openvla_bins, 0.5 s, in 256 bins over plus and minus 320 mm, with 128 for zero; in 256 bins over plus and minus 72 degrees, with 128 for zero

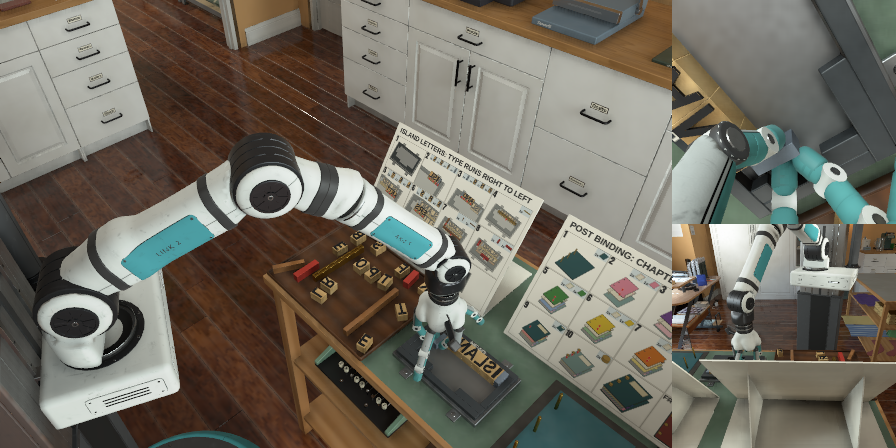R 219 249 1218, 5 73 68, -66 -49 57, 10, tips 0 -13 148, 101 -32 139, 8 12 147, -7 11 147, -101 -33 138. Base. Camera 1057, -5 -73 -68

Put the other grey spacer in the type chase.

128 128 128 128 128 128 23 128 126 129 128 128 128 129 130 129 128 130 129 128 128 128 128 128 128
